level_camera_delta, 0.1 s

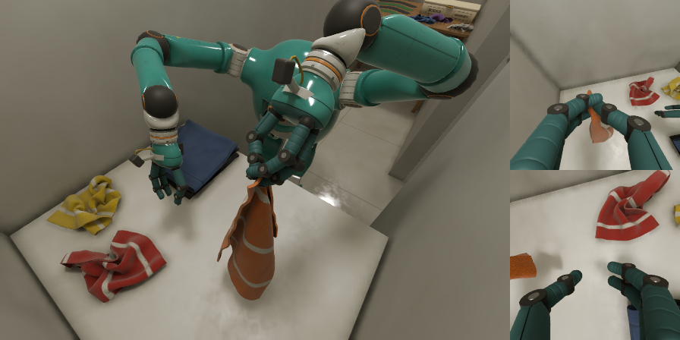R -207 504 341, -3 90 -43, -80 24 55, 36, tips 0 -27 146, 12 26 146, -12 26 146. L 11 252 212, -52 61 -60, -66 16 74, 0, tips 0 5 144, 12 2 144, -12 -8 147. Base. Camera 1490, 2 76 65, 100 -2 0

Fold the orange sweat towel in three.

R499501499500500500499t500500500i500500500m500500500 L499501499t500475484i500514491m500523488 B459508497
